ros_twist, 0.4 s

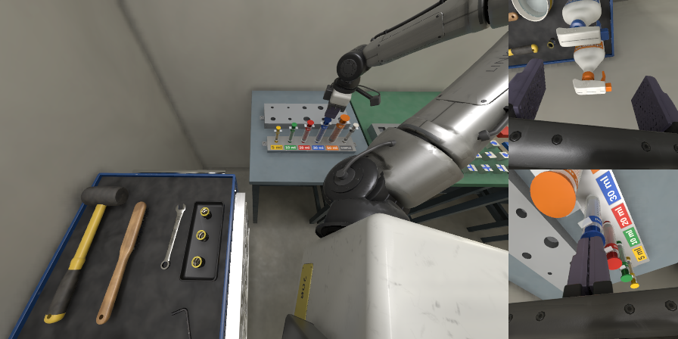R 76 -613 179, 0 0 -100, 3 100 0, 0. L 378 366 500, 0 0 -100, 0 100 0, 94. Base. Head -71 60. Camera 182 -64 606, 16 -48 -86, -95 -32 0

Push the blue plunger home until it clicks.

right_twist: {linear: {x: -0.001, y: 0.000, z: -0.005}, angular: {x: 0.00, y: 0.00, z: 0.00}}
right_gripper: {position: 0.005}
left_twist: {linear: {x: 0.000, y: 0.000, z: 0.000}, angular: {x: 0.00, y: 0.00, z: 0.00}}
left_gripper: {position: 0.094}
cmd_vel: {linear: {x: 0.000, y: 0.000}, angular: {z: 0.000}}
head: {pan: 0.00, tilt: 0.00}
